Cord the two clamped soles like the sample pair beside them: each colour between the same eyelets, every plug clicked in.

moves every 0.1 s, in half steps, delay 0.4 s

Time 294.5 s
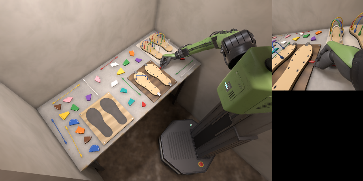C560 R559774460453569445430509571000t516538625i517554626m506544571r490541563e633684440

hold
hold
R500492500500498500500t500510497i501492497
R501482503498496499500t500511497
R501460507492490498500r500500499
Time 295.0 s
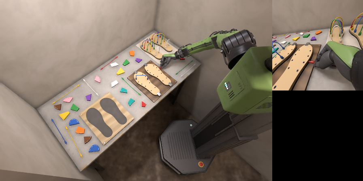C560 R559774460453569445430509571000t516537625i517552626m507544567r490542560e633684440

R503440512488486497500i501491497
R504422515482480496500
R503412512478474496500t500512497i502490497m500501499r500500499
R493410506476472500500t500513496m500501498
R481416498479472502500
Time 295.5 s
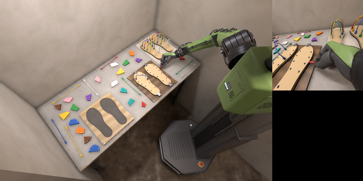C560 R559768461456568441427512567000t516536625i517552626m507544567r490542560e633677446

R451440482497476505500
R421466466517480510500i501489496m500500501
R410482461528484515500
R417488466533488515500
R426494475534492516500
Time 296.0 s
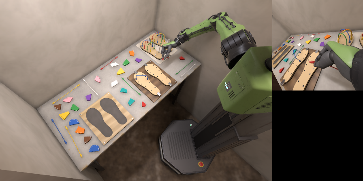C560 R559748462472557423415522547000t516538625i517552626m507545565r490542559e627663455

R431496481534498516500
R438498491534502516500
R443500500535504514500
R446504506534506513500
R448504511534510511500
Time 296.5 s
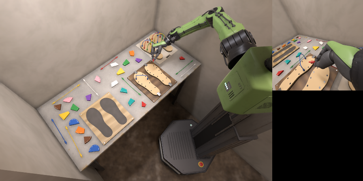C560 R536743454474573436407499537000t515538625i516553626m506545566r490542559e619660457

R453508516535512510500
R456510519534514507500
R457512522534514503500
R459514523535516501500
R461518522533516495500
